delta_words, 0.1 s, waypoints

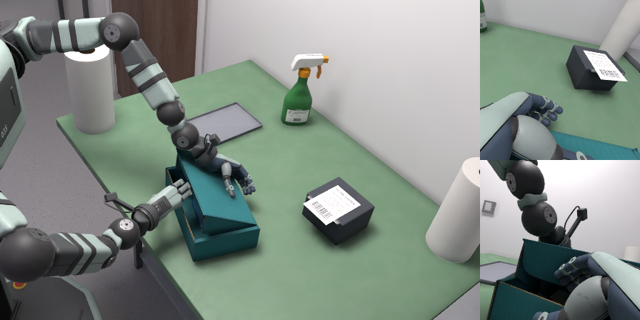R -81 925 907, 10 56 82, 79 -55 28, 50, tips 12 8 104, 18 71 106, 3 71 105, -11 71 102. L 96 930 928, 45 49 -74, -68 -35 -64, 68, tips 17 0 105, 18 -81 105, 3 -81 105, -10 -81 102. Base. Camera 1017, 7 66 75, 100 -10 0

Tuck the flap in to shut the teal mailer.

R left 10 down 5 near 10 tipaway 0 open 2t500500500i500500500m500503500r500500500 L left 8 down 8 near 4 tipaway 4 tipright 10 open 1t482502497i500500500m500501500r500500500 B500500500
